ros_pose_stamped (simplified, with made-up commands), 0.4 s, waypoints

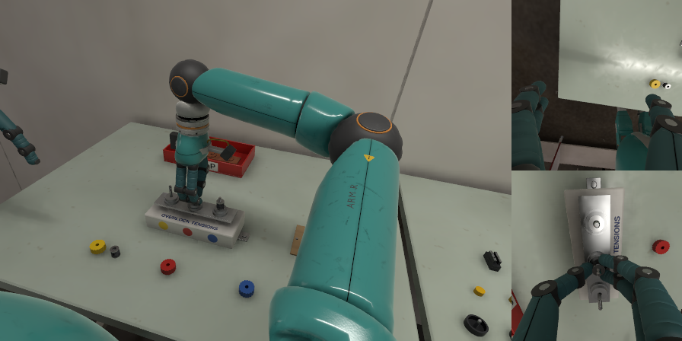R 509 -29 86, -3 1 -100, -99 12 3, 7, tips 0 -13 146, 12 11 146, -12 11 146. L 430 318 180, 0 0 -100, 0 -100 0, 126, tips 0 75 145, 12 -74 147, -12 -74 147. Base. Camera 27 -204 482, 83 9 -55, 15 -99 6
right_pose: {position: {x: 0.5091, y: -0.0291, z: 0.0860}, orientation: {x: 0.665, y: -0.747, z: -0.011, w: 0.008}}
right_gripper: {position: 0.0066}
right_thumb: {thumb_x: 0.0000, thumb_y: -0.0129, thumb_z: 0.1456}
right_index: {index_x: 0.0115, index_y: 0.0108, index_z: 0.1464}
right_middle: {middle_x: -0.0115, middle_y: 0.0110, middle_z: 0.1464}
left_pose: {position: {x: 0.4303, y: 0.3183, z: 0.1804}, orientation: {x: 1.000, y: 0.000, z: 0.000, w: 0.000}}
left_gripper: {position: 0.1261}
left_thumb: {thumb_x: 0.0000, thumb_y: 0.0751, thumb_z: 0.1454}
left_index: {index_x: 0.0115, index_y: -0.0740, index_z: 0.1465}
left_middle: {middle_x: -0.0115, middle_y: -0.0740, middle_z: 0.1465}
base: {forward: 0.0000, left: 0.0000, turn_left: 0.000}

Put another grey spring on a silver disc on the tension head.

right_pose: {position: {x: 0.5090, y: -0.0293, z: 0.0932}, orientation: {x: 0.665, y: -0.747, z: -0.011, w: 0.008}}
right_gripper: {position: 0.0213}
right_thumb: {thumb_x: 0.0000, thumb_y: -0.0200, thumb_z: 0.1454}
right_index: {index_x: 0.0115, index_y: 0.0190, index_z: 0.1463}
right_middle: {middle_x: -0.0115, middle_y: 0.0192, middle_z: 0.1463}
left_pose: {position: {x: 0.4304, y: 0.3183, z: 0.1804}, orientation: {x: 1.000, y: 0.000, z: 0.000, w: 0.000}}
